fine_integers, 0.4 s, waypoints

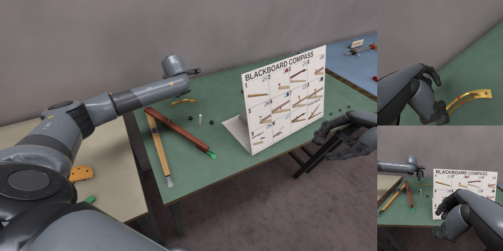R 454 -153 242, -24 44 -87, 87 49 0, 25, tips 16 26 124, 25 67 125, 6 68 125, -13 40 66. L 691 363 62, 5 -2 -100, -71 -70 -2, 20, tips 17 -21 107, 26 -72 109, 6 -44 75, -13 -40 67. Base. Head 25 49. Camera 122 33 570, 60 28 -75, 42 -91 0
45390,-15304,24217,-13400,-23062,-3633,2503,1629,2592,12376,2537,6729,12454,560,6762,12461,-1309,4004,6639,69136,36318,6154,28952,-12130,904,2026,1688,-2104,10731,2624,-7172,10890,560,-4388,7504,-1309,-4010,6691,0,0,0,4326,8496

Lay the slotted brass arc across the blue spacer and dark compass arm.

45349,-15332,24233,-13390,-23057,-3648,2493,1638,2617,12376,2577,6697,12453,560,6767,12458,-1335,4068,6570,71204,33469,2581,29745,-10912,408,2043,1693,-2073,10740,2584,-7194,10895,560,-4393,7537,-1311,-4010,6701,0,0,4,4319,8496
